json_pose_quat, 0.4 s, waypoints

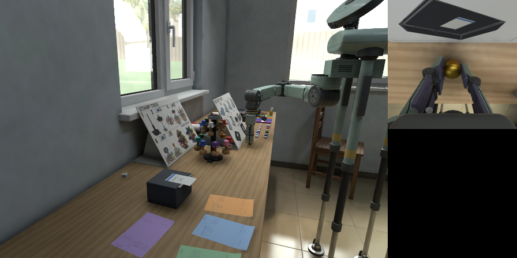R 572 18 37, 0 0 -100, 0 -100 0, 30. Base. Camera 437 1355 436, 32 -91 -25, -94 -34 0
{"arm": {"position": [0.572, 0.018, 0.037], "rotation": [0.001, -1.000, 0.001, 0.001], "gripper": 0.030}, "base": [0.000, 0.000, 0.000]}

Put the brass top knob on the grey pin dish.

{"arm": {"position": [0.580, 0.033, 0.139], "rotation": [0.001, -1.000, -0.024, -0.001], "gripper": 0.000}}
